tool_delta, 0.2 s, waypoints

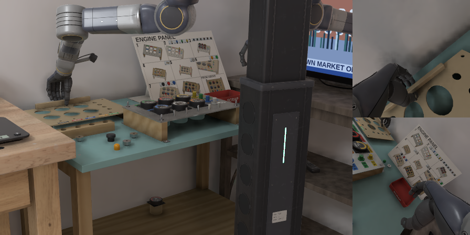R 306 327 1921, 0 100 0, -87 0 50, 62, tips 15 8 124, 24 85 125, 6 85 125, -10 40 66, -21 39 60. L -417 456 1815, 0 100 0, 54 0 -84, 22, tips 15 -29 125, 21 -65 126, 4 -66 125, -12 -66 121, -28 -67 110. Base. Camera 500, 0 27 96, 100 -1 0

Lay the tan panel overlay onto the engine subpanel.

R500500500t500500500i500501500m500500500r500501499l500500500 L500500500500500500491t500495500i500506500m500505500r500505500l501506500 B500500500
